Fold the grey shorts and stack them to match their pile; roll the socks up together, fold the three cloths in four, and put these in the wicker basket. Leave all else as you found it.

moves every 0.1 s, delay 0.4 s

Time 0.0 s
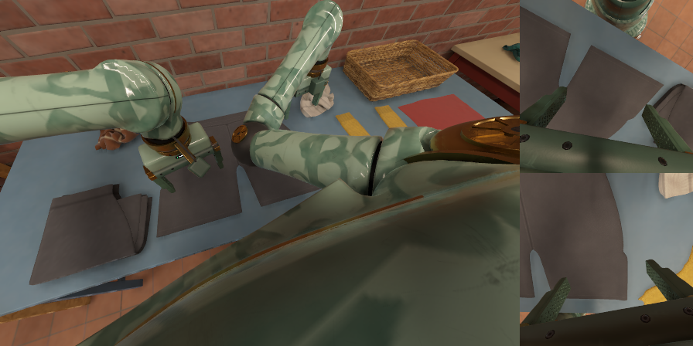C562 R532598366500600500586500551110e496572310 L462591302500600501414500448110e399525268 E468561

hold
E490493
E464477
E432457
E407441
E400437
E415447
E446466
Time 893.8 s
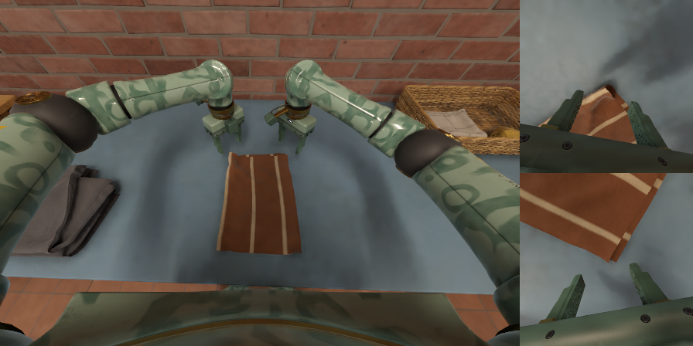C556 R524609356500600499433501574066e573562305 L476609356500600499573500568066e421547310 E500556

R500501500 L500500499
R499507498 L501507497
R498515497 L502515495
R498518498 L502518495
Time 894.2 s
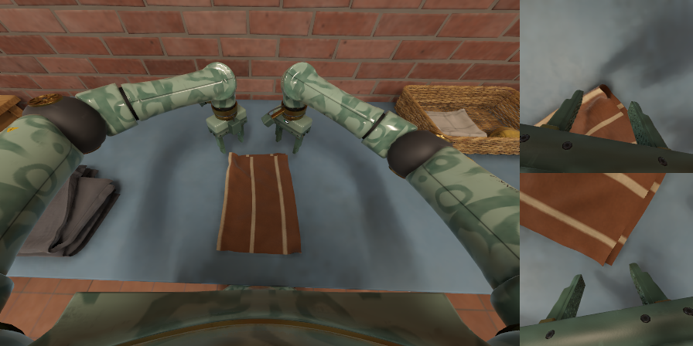C556 R523609357500600500432500574066e573562305 L476610357500600500573500568066e421547310 E500556

R498517498 L502517496
R499515498 L501516498
R500514499 L500514499
R500514499 L500513499
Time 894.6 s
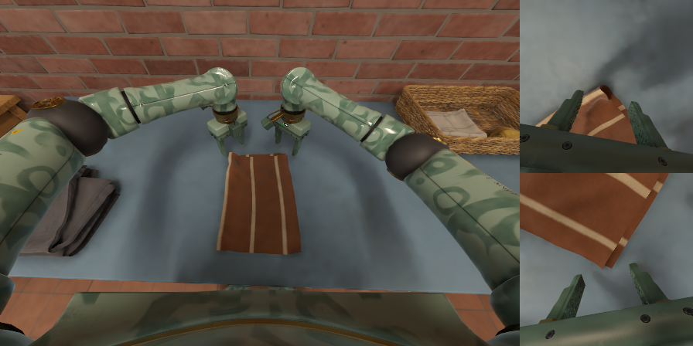C556 R523614356500600500432500574066e572565304 L477614356500600500573500568066e421550310 E500556

R500512499 L500512499
R500506500 L500507500
hold
hold
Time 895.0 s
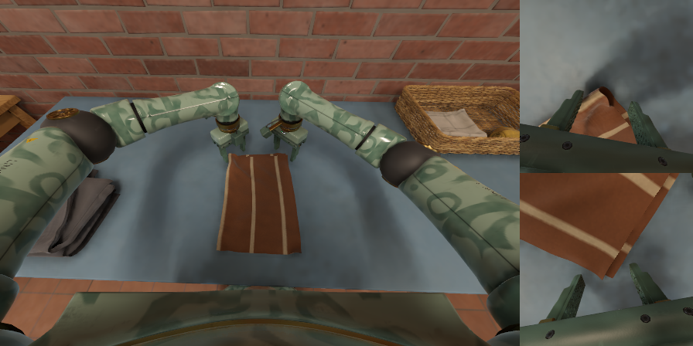C556 R522620356500600500432500573066e571568303 L477620355500600500573500568066e422553309 E500556

hold
R500501500
R500502500 L500502500
hold
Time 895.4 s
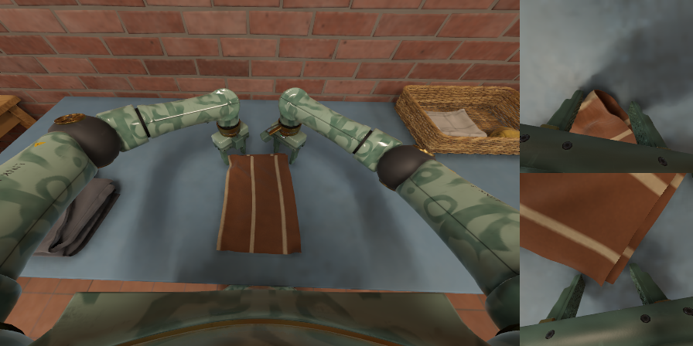C556 R522623356500600500432500573066e571569302 L477623355500600500573500568066e423555309 E500556

hold
R500502500499500500494 L500502500500500500490
L500502500500500500490
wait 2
R500502499500500500493 L501502500501500500493
L501502499
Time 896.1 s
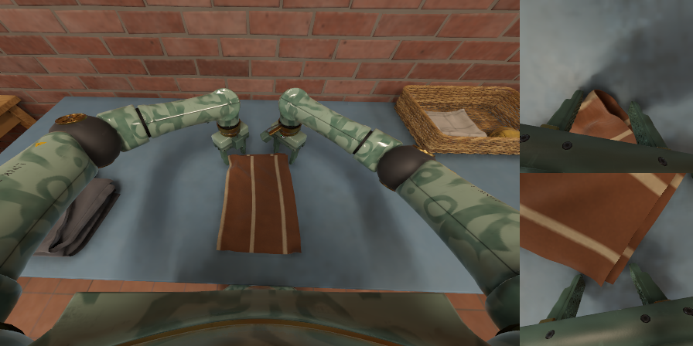C556 R522623356500600500432500574062e571569302 L477623355500600500574500568057e423555309 E500556

R498502498499500500490 L502502499500500499492
R497502498499500500490 L503502499500500499500
R497502497499500500490 L503502498501500499492
R496502496 L503502498
